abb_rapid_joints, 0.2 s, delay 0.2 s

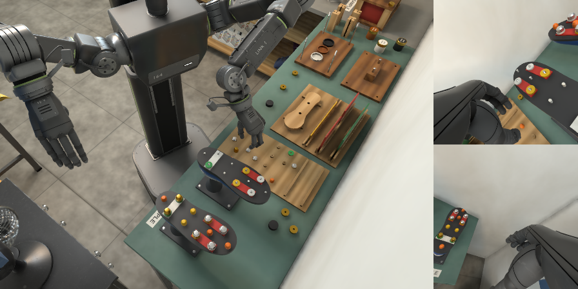R joints 6 122 25 100 -64 76 -158, 433 -368 476, 0 0 -100, 100 0 0, 81, tips 13 -10 103, 18 89 104, 3 90 105, -11 90 102, -24 88 86. L joints 130 22 -123 117 78 -67 107, 491 53 238, 0 0 -100, -98 -20 0, 31, tips 12 -18 105, 20 -61 105, 5 -61 105, -8 -34 56, -18 -32 50. Torso joints 662. Base. Camera 891 -315 1015, -47 30 -83, 52 85 2
T_ROB_R: MoveAbsJ [5.7,122.1,24.7,100.1,-64.4,75.6,-157.7], vmax, fine, tool0;
T_ROB_R: g_MoveTo 80.6;
T_ROB_R: Set_thumb [12.5,-10.4,103.3];
T_ROB_R: Set_index [17.8,89.0,104.3];
T_ROB_R: Set_middle [3.3,89.6,105.3];
T_ROB_R: Set_ring [-10.6,89.9,102.2];
T_ROB_R: Set_little [-23.7,87.8,85.8];
T_ROB_L: MoveAbsJ [129.8,21.6,-122.9,116.8,78.1,-67.1,106.8], vmax, fine, tool0;
T_ROB_L: g_MoveTo 30.8;
T_ROB_L: Set_thumb [12.3,-17.8,104.6];
T_ROB_L: Set_index [20.2,-61.2,105.1];
T_ROB_L: Set_middle [5.3,-61.3,105.3];
T_ROB_L: Set_ring [-8.1,-33.6,55.5];
T_ROB_L: Set_little [-17.9,-32.4,49.6];
Set_torso [661.8];
Set_base [0.0,0.0,0.0];

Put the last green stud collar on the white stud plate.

T_ROB_R: MoveAbsJ [5.6,122.2,24.8,100.0,-64.4,75.7,-157.8], vmax, fine, tool0;
T_ROB_L: MoveAbsJ [125.2,37.9,-130.7,122.8,63.8,-63.7,101.9], vmax, fine, tool0;
T_ROB_L: g_MoveTo 30.9;
T_ROB_L: Set_thumb [12.4,-17.6,104.6];
T_ROB_L: Set_index [20.2,-61.6,105.1];
T_ROB_L: Set_middle [5.2,-61.4,105.3];
T_ROB_L: Set_ring [-8.1,-33.7,54.9];
T_ROB_L: Set_little [-17.7,-32.4,49.7];
Set_base [-0.2,0.2,0.0];
